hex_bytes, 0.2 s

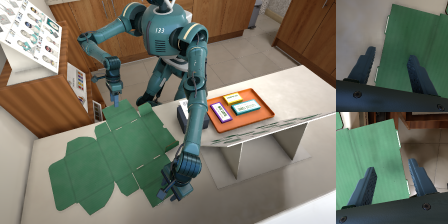R -311 689 632, -16 94 -29, -53 17 83, 50. L -27 693 189, -30 95 -7, -53 -11 84, 50. Base. Camera 717, -3 78 63, 100 4 0

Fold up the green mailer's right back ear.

7CB7FA8758008008008AF7DB7F18738008008008AA800800800
